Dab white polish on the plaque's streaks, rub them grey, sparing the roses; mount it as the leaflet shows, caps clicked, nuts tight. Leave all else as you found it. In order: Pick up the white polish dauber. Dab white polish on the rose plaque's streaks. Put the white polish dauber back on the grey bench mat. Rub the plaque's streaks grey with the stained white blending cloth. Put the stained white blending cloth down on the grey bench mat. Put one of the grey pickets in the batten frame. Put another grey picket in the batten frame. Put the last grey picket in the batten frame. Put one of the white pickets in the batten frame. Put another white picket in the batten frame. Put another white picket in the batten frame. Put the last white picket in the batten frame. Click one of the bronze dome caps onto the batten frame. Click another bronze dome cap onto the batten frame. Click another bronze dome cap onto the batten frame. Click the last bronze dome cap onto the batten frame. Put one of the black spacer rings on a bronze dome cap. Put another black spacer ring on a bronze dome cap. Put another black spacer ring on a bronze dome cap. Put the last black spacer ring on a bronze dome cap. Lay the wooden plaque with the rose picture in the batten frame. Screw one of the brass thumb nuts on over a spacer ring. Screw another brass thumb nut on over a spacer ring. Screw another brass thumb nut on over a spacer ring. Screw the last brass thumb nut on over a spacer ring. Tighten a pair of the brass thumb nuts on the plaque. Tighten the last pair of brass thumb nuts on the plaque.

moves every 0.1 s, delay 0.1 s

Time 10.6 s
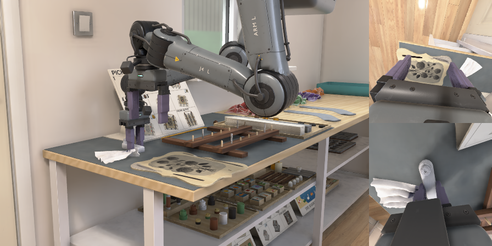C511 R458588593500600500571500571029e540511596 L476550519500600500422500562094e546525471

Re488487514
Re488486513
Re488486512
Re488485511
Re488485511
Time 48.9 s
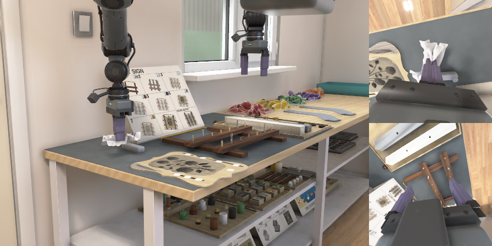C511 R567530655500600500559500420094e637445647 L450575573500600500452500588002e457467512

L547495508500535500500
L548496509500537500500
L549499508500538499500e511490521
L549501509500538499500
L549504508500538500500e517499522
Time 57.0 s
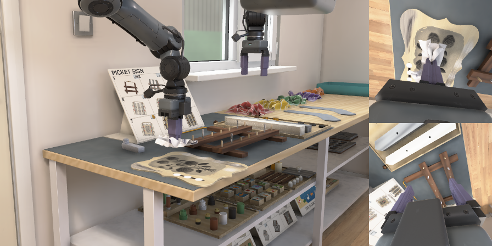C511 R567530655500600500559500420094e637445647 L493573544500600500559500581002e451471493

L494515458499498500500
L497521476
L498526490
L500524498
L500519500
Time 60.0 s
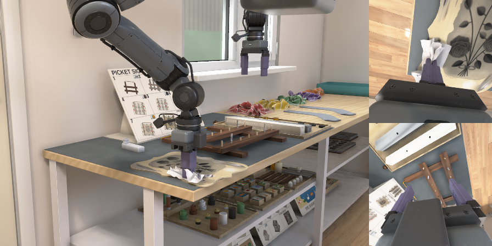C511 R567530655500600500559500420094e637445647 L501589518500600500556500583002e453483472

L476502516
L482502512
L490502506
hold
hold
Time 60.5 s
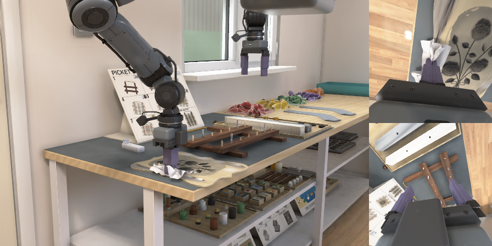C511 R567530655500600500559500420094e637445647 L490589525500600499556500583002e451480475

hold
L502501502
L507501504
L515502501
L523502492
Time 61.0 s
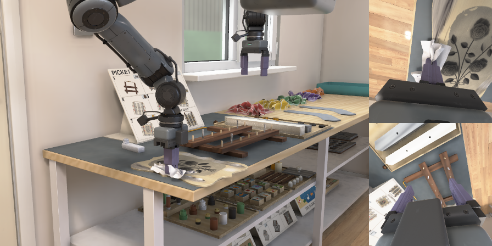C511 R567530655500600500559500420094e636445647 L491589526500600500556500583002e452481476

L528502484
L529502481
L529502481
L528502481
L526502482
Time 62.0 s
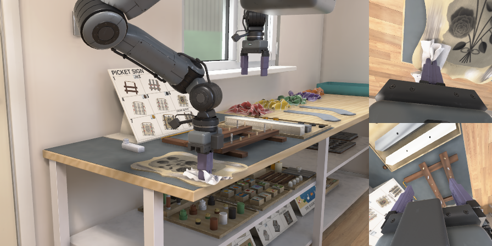C511 R567530655500600500559500420094e637445647 L513589514500600500556500583002e456489473

L473502517
L470502518
L471502518
L471502518
L474502516
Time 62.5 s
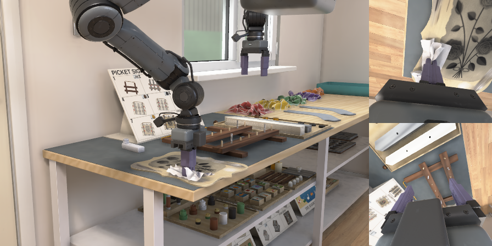C511 R567530655500600500559500420094e637445647 L501589522500600500556500583002e454485474

L479502513
L487501508
hold
hold
hold
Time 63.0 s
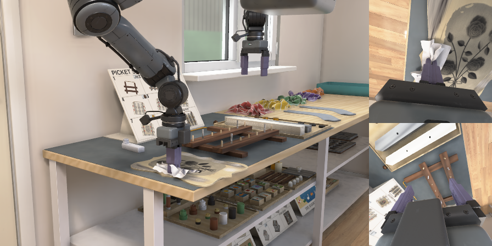C511 R567530655500600500559500420094e637445647 L493589527500600499556500583002e453482476

L499494500
L499486500
L499477500
L498472501
L493476506500498500500
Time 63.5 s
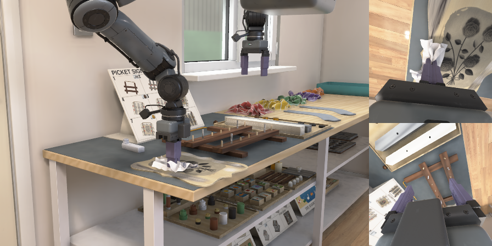C511 R567530655500600500559500420094e637445647 L492583527500600500556500583002e451479475

L486482514500495500500
L476488523500486500500
L466491532500477500500
L459494538500470500500e500494520
L456497542500466500500
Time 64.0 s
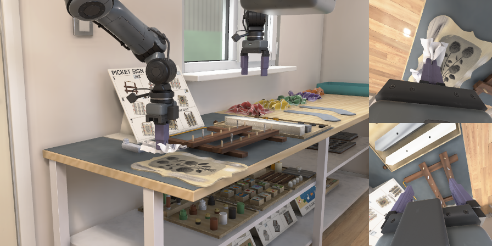C511 R567530655500600500559500420094e637445647 L482573537500600500538500593002e449474478

L455500544500464500500
L455503542500464500500
L455505542500464500500
L457508541500466501500
L463513535500474501500
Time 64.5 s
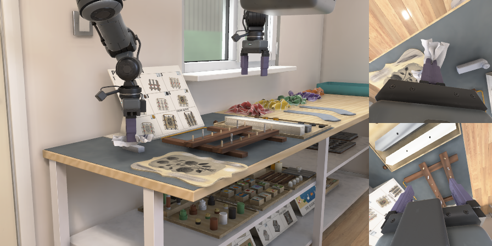C511 R567530655500600500559500420094e637445647 L457574560501600500471501596002e452475494

L471518527501482501500
L483523515501491501500
L493527506500497501500
L498525501
L500519500
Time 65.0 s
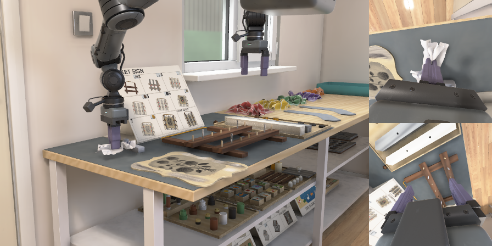C511 R567530655500600500559500420094e636445647 L444584572501600500444501583002e463480511

L499510500
L500503500
hold
hold
L500500500500500500540
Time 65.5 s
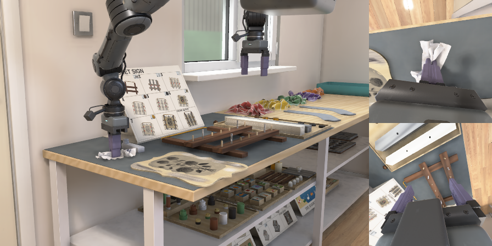C511 R567530655500600500560500420094e637445647 L444589572500600500444500583002e466482513

L500500500500500500540
L500500500500500500540
L500500500500500500540
L500500500500500500533
hold
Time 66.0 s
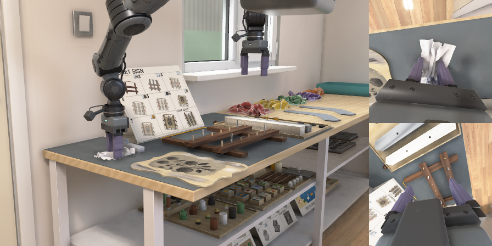C511 R567530655500600500559500420094e637445647 L444589572500600500444500583044e466482513

hold
hold
hold
hold
L500492500
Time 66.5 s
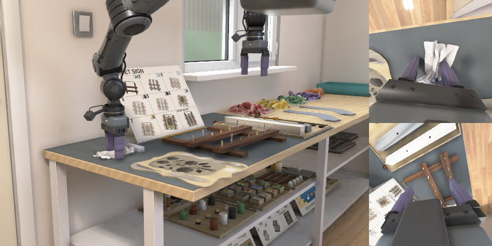C511 R567530655500600500559500420094e637445647 L444589572500600500444500583055e466482513

L500483500500500500539
L499471499
L501461497
L506451490500498500500e475477474
L512447481500495500500e472471467
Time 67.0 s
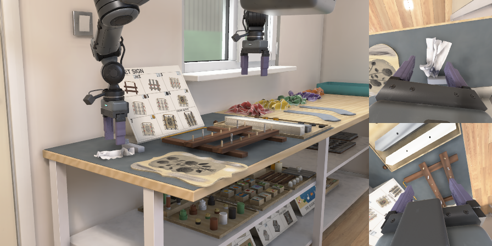C511 R567530655500600500559500420094e637445647 L445574571500600500444500583082e459477507

L519451470500493499500e472463463
L526459461500493499500e476460464
L530467453499493499500e481457464
L533474449499492499500e486462464
L534479448499492499500e490471462
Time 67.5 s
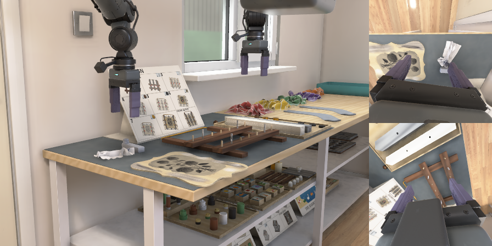C511 R567530655500600500559500420094e637445647 L457551552499600501434499575094e445457487

L535483447499492499500e494478464
L535486447499492499500e497485464
L534488448499493499500e499489465
Re500499501 L530492454499495499500e501486472
L525494462500496499500e501487478
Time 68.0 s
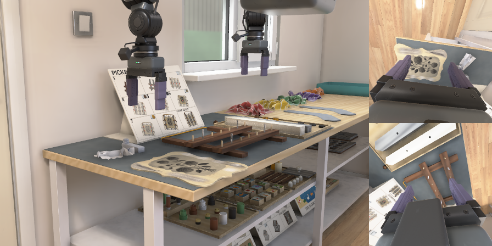C511 R567530655500600500559500420094e637445647 L476542523499600500424499565094e442445467

L519495472
L512497482499499499500
L506499492
hold
hold
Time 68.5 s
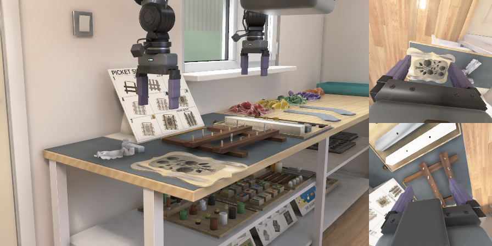C511 R567530655500600500559500420094e637445647 L483540513500600500422500562094e443442459

hold
B499498501
B495491504
L500500500 B490481509
B486471514
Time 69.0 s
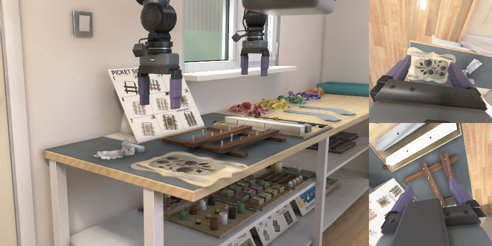C511 R568530656500600500560500420094e637445648 L485540513500600500421500562094e445442459

B482463518
B478456521
B474450524
B472445527
B472442528
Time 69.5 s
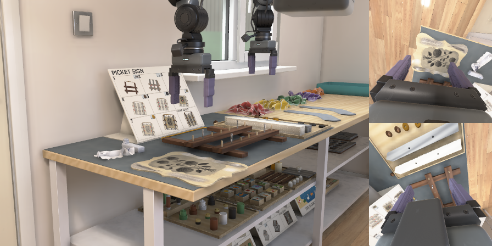C511 R579530672500600500566500425094e647445667 L507540522500600500417500555094e469442464

B472441528
B471442528
B472445527
B474449525
B477454523
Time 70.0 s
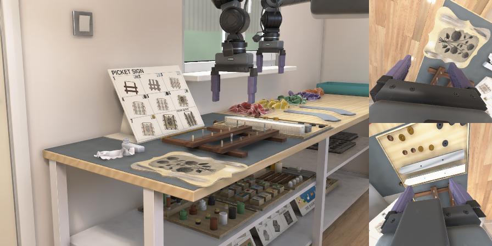C511 R591530694501600500574500433094e659445696 L536540537500600500411500546094e504442476

B481461519
B485469515
B489478511
B493487507
hold
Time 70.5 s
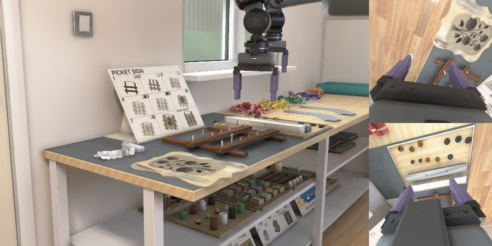C511 R596530707500600500578500437094e665445715 L551540548500600500409500541094e525442485

hold
hold
hold
hold
hold
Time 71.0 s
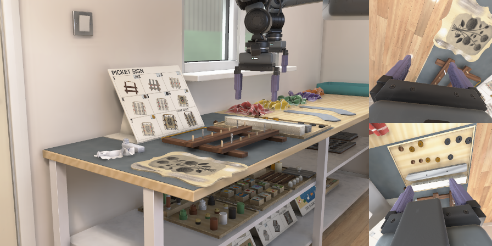C511 R596530707500600500578500437094e666445716 L551540547500600500409500540094e526442485

R499504495500502500460 L499501494
R497509490500506500500e492495504 L497502487
R496515486500514500500 L495504478
R495520485500524500500 L492507471
R496524484500531500500 L491511463
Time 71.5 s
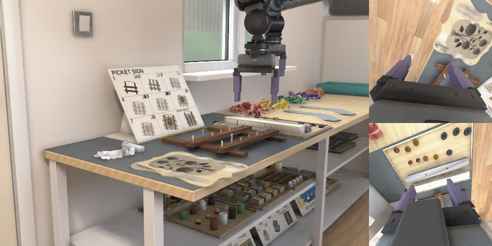C511 R595535702501600500567500426074e663444717 L549542540500600500409500541094e530442478

R496526486500535500500 L490513458
R497528489500537501500 L491511460
R498529491500537501500 L492509467
R498529493500537500500 L494506477e520498480
R498529495500537500500 L496503485
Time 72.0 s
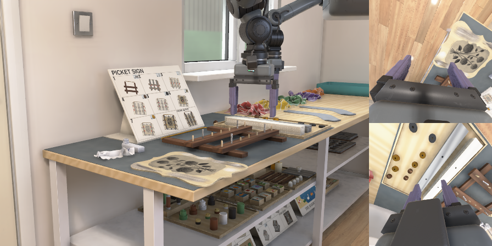C511 R593551696500600500505500400054e654445720 L545548520500600500409500540094e547445456

R499530497500537500500 L497500492
R500531498500536500500
R499531499501531501500
R499529499501524501500
R500524499500513500500
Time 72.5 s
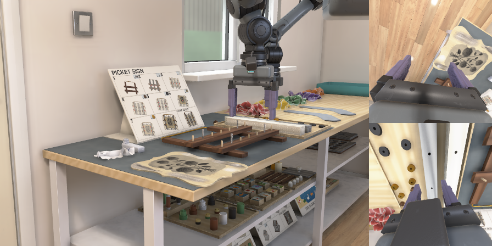C511 R593568694500600500444500417054e643449721 L544548517500600500409500540094e550444452

R500517500
R500508500
R500502500
hold
hold
hold
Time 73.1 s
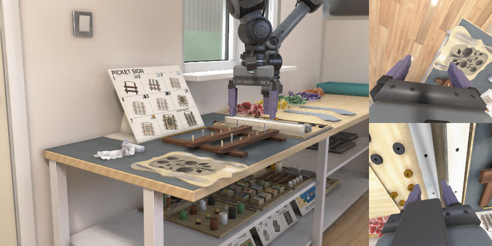C511 R593574694500600500438500421054e638452722 L544548517500600500409500540094e550444453

hold
L499500500
hold
hold
hold
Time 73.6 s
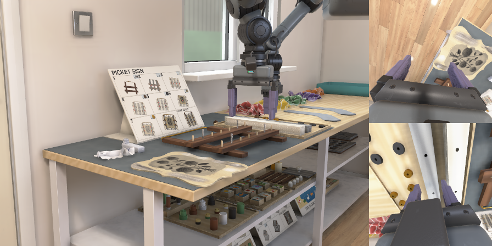C511 R593574694500600500438500421054e638452722 L544548517500600500409500540094e550444453

R500505499500501500500e495499501
R501510499e492502500
R500515499e490505500
R501519499e489509499
R500517499
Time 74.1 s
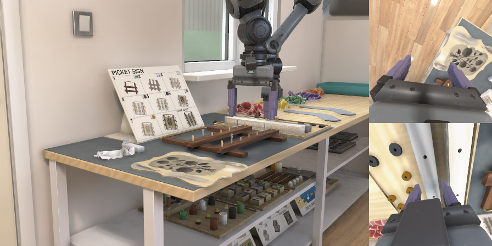C511 R593579694500600500437500422054e635453722 L544548517500600500409500540094e550444453

R500512499
R500507500
R500504500
hold
R500500500
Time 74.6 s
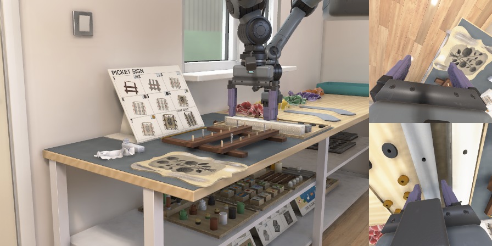C511 R593584693500600500438500422054e632456721 L544548517500600500409500540094e550444453

R500500501500500500476
hold
R500500500
hold
hold
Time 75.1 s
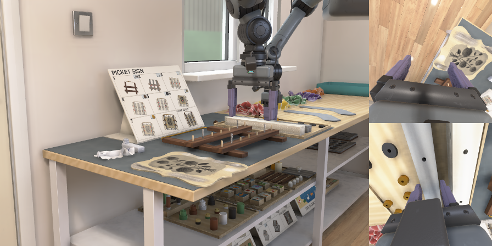C511 R593584693500600500438500422043e632456721 L544548517500600500409500540094e550444453

hold
hold
hold
R500493500
R500484499
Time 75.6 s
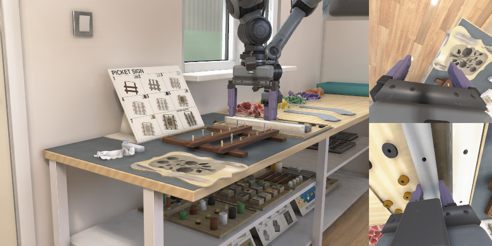C511 R593584693500600500438500422042e632456721 L544548517500600500409500540094e550444453

R499474497
R495467492
R486465479
R478468465
R472476455500501500500
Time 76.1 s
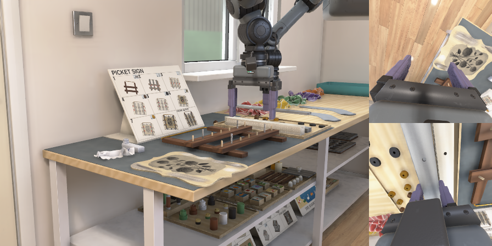C511 R589568687500600500437500422042e637452722 L544548518500600500409500540094e550444453

R469485451
R467492449
R467496449e435511483
R470502451
R472507455
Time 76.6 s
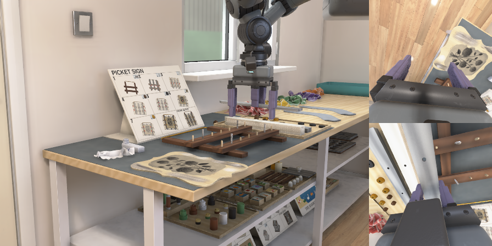C511 R572562660500600500437500423042e608457717 L544548517500600500409500540094e550444453

R478511463
R483512472
R489513483
R494513491
R498511496
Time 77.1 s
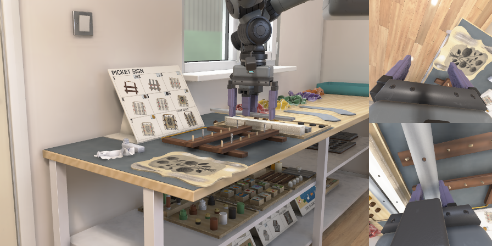C511 R562568644500600500437500423042e588464705 L544548517500600500409500540094e550444453

R500509499
R500506500
R499504500
hold
R500501500
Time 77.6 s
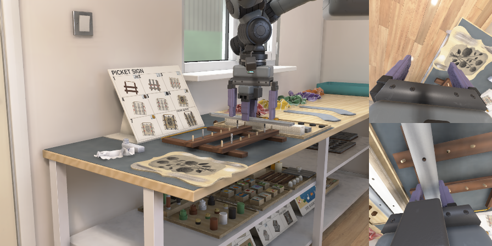C511 R562572643500600500437500423042e587467703 L544548517500600500409500540094e550444453

hold
hold
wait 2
R501500500499501499500
R501502500
R501504500500500500500
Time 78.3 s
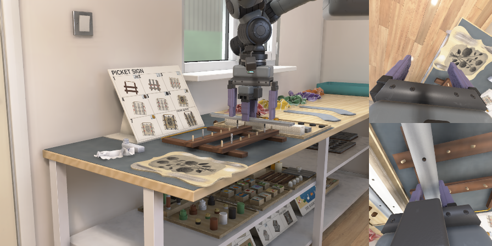C511 R562573643501600499436500423042e587467703 L544548517500600500409500540094e550444453

R500505500
R500505500
R500504500
R500504500
R500505500
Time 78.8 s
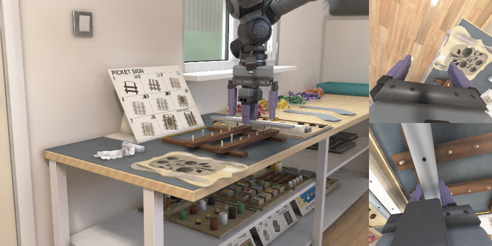C511 R562575643501600499436500423042e587469703 L544548517500600500409500540094e550444453

R500505500e497500498
R500505500
R500505500
R500505500
R500505500
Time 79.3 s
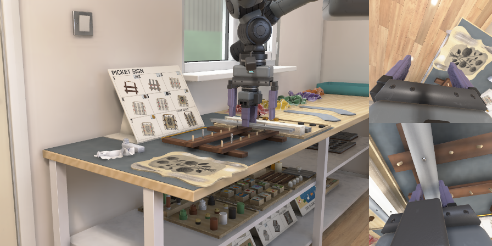C511 R562578643501600499436500423042e586470702 L544548517500600500409500540094e550444453

R500505500
R500505500
R500504500
R500504500
R500505500
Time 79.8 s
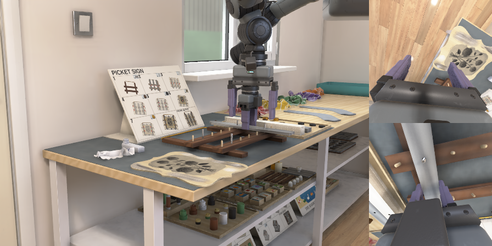C511 R562581643501600499436500423042e586471701 L544548517500600500409500540094e550444453

R500505500
R500504500
R500500500
hold
hold
hold
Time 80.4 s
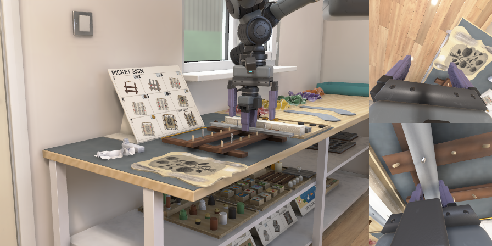C511 R562582643500600499436500423042e586472701 L544548517500600500409500540094e550444453

hold
hold
R500500499500500500510
R500500499500500500504
hold
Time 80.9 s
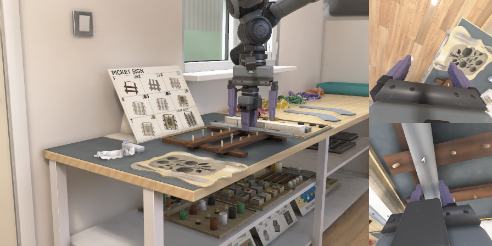C511 R562582643500600499436500423042e586472701 L544548517500600500409500540094e550444453

R500500500
hold
hold
hold
hold
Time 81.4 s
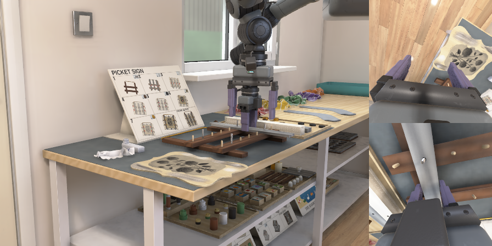C511 R562582643500600499436500423046e586472701 L544548517500600500409500540094e550444453

R500493500
R500485501500500500508
R502477504
R506473510
R514476523
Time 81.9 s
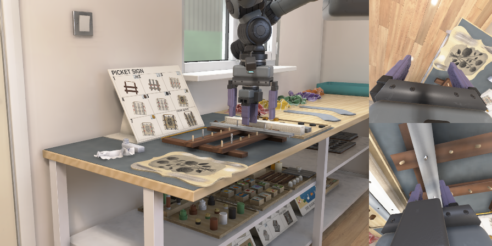C511 R563574644500600499436500423047e587469703 L544548517500600500409500540094e550444452

R522481537
R529487547
R532492551500499500500
R533496552e561480521
R533499553500499500500
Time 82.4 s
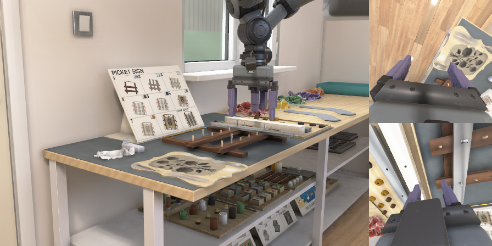C511 R577566667500600499437500422054e610459717 L544548517500600500409500540094e550444452

R531502550
R530506546
R524510537
R516513528501499500500
R508515515
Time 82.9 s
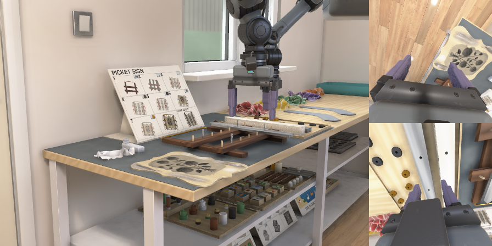C511 R592569691500600499438500422054e639451722 L544548517500600500409500540094e550444452

R502514504
R500509500
hold
hold
hold
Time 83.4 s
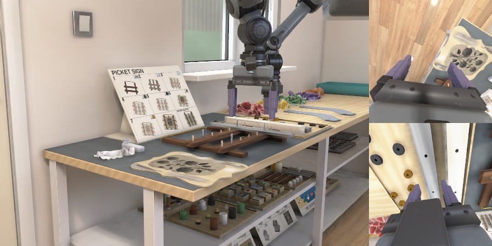C511 R593574694500600500438500421054e639452722 L544548517500600500409500540094e550444453

R500506499
R500513499500501500500
R500519500
R500521500
R500519500
